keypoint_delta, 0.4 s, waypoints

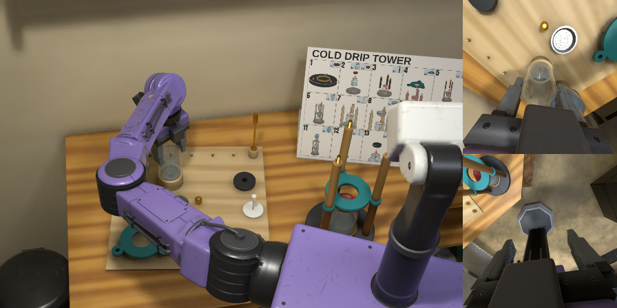R 443 969 778, 0 100 0, 96 0 -28, 94. L -128 1256 1143, 0 100 0, -75 0 -66, 58. Base. Camera 1377, 2 74 67, 100 -2 0

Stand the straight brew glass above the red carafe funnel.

R501500500 L541434486503500504494501496 B500500500
